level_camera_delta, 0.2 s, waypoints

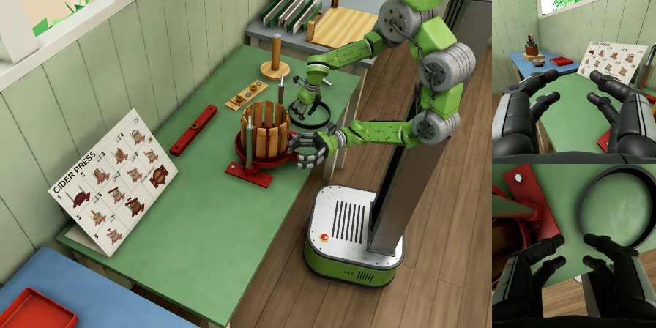R 237 1122 1329, -10 98 16, 74 -4 68, 26, tips 18 -21 146, 18 21 147, -18 21 146, -18 -21 146. L 163 992 966, -91 -1 -42, -42 0 91, 42, tips 18 29 146, 18 -29 146, -18 -29 146, -18 29 146. Base. Camera 1228, 0 73 68, 100 0 0

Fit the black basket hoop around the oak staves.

R498541527487480490500i500500500m500500500r500500500 L500500500500500500499t500500500i500500500m500500500r500500500 B500500500
